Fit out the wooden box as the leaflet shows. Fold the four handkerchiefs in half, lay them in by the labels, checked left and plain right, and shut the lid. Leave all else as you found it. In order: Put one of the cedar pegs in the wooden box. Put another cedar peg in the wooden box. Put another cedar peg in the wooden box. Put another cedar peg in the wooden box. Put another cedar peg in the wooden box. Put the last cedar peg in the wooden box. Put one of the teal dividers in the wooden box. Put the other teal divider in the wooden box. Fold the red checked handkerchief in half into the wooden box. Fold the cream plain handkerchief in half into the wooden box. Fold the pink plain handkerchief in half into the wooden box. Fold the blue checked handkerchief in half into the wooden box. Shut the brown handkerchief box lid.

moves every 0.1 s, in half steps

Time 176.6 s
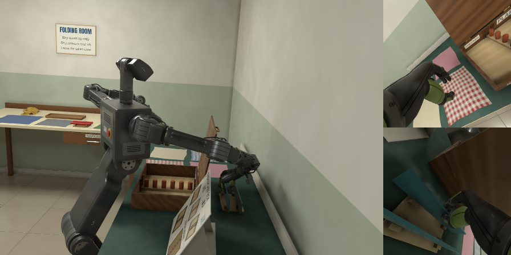C513 R554676656500591542400500500000t516538624i525552626m509554625r491541557l479540552e533602589 L449633765500600500400500505030t515475625i523431626m506430626r490459566l479461560e352574754

R502428480500504500500i494483492m496485491r499501499l500501499
R506428473501506501500
R508430466501508501500
R509432462500510500500t508533484i493486493m501484491r500501499
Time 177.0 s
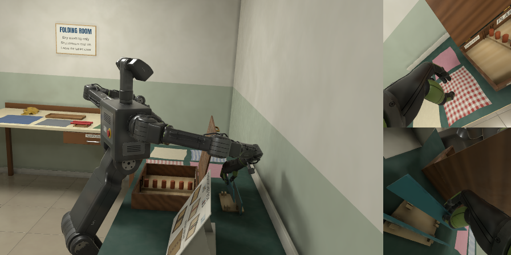C513 R556661651502591542400500505000t512538624i527550625m503554625r490542557l478541551e533596581 L449633765500600500400500505030t515475625i523431626m506430626r490459566l479461560e352574754

R509434459500510500500
R507434457500512500500e487468455
R507434455500514500500e486466454
R506436453500516500500t509533483i491485493r500501500
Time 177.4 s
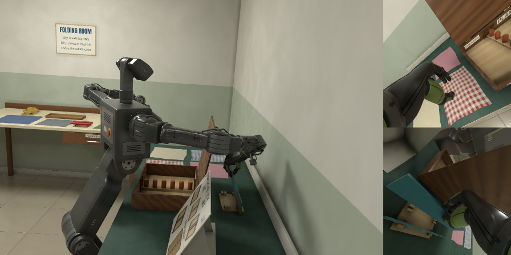C513 R558647642506591542401500514000t513538624i528550625m503554625r490542556l478541551e530589570 L449633765500600500400500505030t515475625i523431626m506430626r490459566l479461560e352574754

R504440452499516501500
R503438450499518501500
R503438450500520500500i491483492
R504440449500520500500
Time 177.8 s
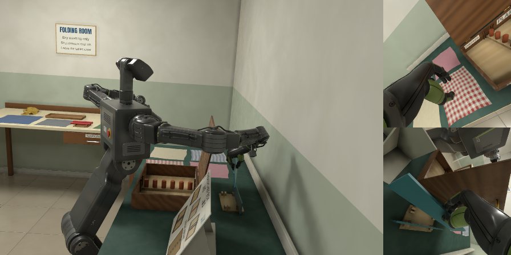C513 R560634632512591540404500527000t514538624i527551626m503554625r490543556l478541551e525585560 L449633765500600500400500505030t515475625i523431626m506430626r490459566l479461560e352575754

R503440450499520501500
R500440450499520501500t508532484i495480490
R497442451500522500500e469480460
R494442451500524500500e469486460
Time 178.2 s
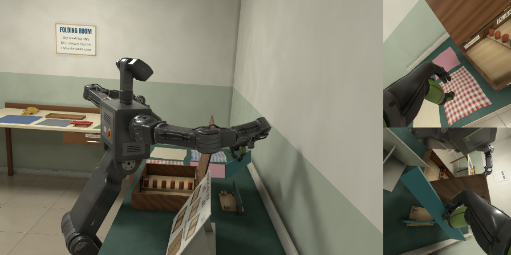C513 R561622621517591537409500542000t515538624i523554626m503553625r490543556l478541551e519582551 L449633765500600500400500505030t515475625i523431626m506430626r490459566l479461560e352575754

R487444452499526501500e465496459
R482448452499530501500e459496456
R479452452499534501500t505532484i495479490m501486492e455502455
R476450453499534501500
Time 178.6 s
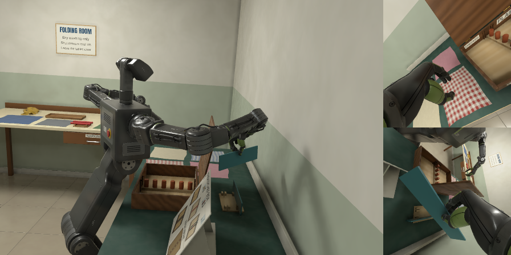C513 R558611611524592531421500561000t516538624i524553626m505553625r490543556l478541551e510581541 L449633765500600500400500505030t515475625i523431626m506430626r490459566l479461560e352575754

R475450454499534501500
R475450454499536501500m496488493
R476456458499532504500
R482466467500524503500
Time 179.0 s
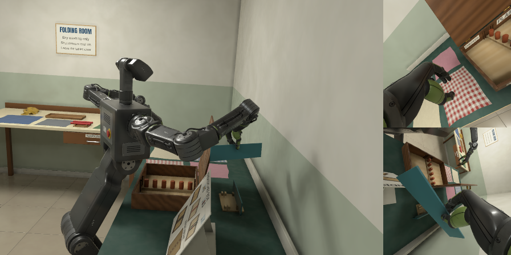C513 R553600601530593523439500579000t516538624i524553626m507553625r490543556l478541551e501584534 L449633765500600500400500505030t515475625i523431626m506430626r490459566l479461560e352575754

R490478479499516501500
R494490492t504532484m498486492
hold
R500498500
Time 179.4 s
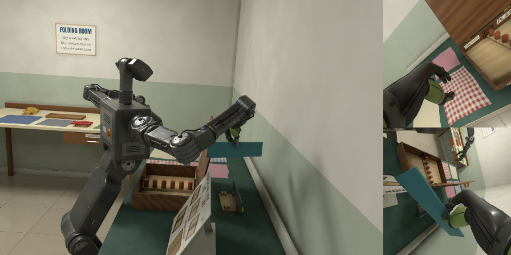C513 R552598598531593521445500583000t516538624i524553626m509553625r490543556l478541551e499585532 L449633765500600500400500505030t515475625i523431626m506430626r490459566l479461560e352575754

hold
B498499500
B490497501
B477494501
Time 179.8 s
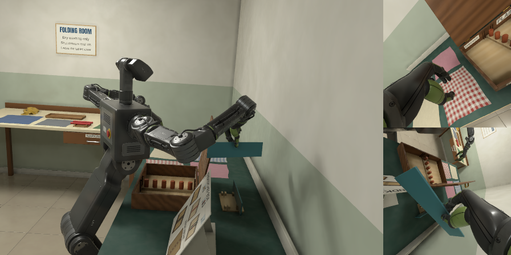C513 R552598598531593520445500583000t516538624i524553626m509553625r490543556l478541551e498585531 L449634765500600500400500505030t515475625i523431626m506430626r490459566l479461560e351575753

B464491502
B453489502
B446487503
B444486503
